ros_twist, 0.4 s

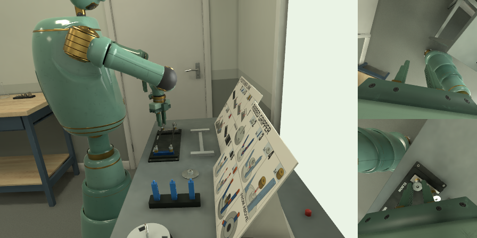R 325 43 62, 0 0 -100, 83 56 0, 22. L 301 422 172, 0 0 -100, 0 -100 0, 40. Base. Camera 126 -1168 508, 22 92 -33, 96 -26 -8

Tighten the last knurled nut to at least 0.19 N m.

right_twist: {linear: {x: 0.000, y: 0.000, z: 0.000}, angular: {x: 0.00, y: 0.00, z: 0.00}}
right_gripper: {position: 0.042}
left_twist: {linear: {x: 0.000, y: 0.000, z: 0.000}, angular: {x: 0.00, y: 0.00, z: 0.00}}
left_gripper: {position: 0.040}
cmd_vel: {linear: {x: 0.000, y: 0.000}, angular: {z: 0.000}}
